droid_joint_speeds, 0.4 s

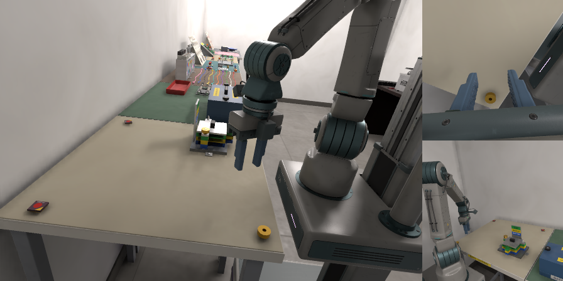R joints -71 -6 -38 133 -5 51 94, 323 156 117, 0 0 -100, -85 -53 0, 40. Torso joints 456. Camera 402 645 393, 2 -90 -43, -99 -7 10

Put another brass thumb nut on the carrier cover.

[-0.18, 0.34, 0.25, 0.05, 0.25, -0.34, -1.42, 0.63, 0.000]
